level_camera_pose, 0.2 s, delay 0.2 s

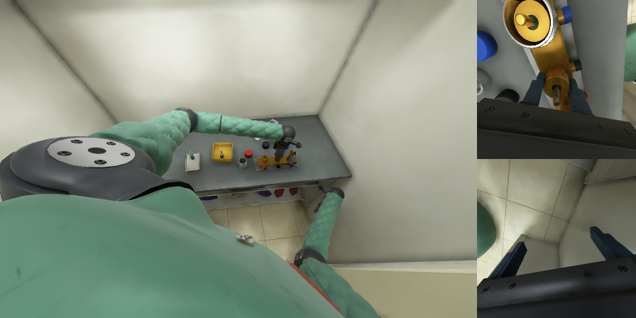R 567 1099 350, 0 100 0, 78 0 62, 110. L 243 808 562, -1 100 0, -41 0 -91, 39. Base. Head 34 55. Camera 1676, 0 83 56, 100 0 0
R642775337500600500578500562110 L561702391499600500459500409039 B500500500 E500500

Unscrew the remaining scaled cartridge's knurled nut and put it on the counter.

L561701390499600500541500409000
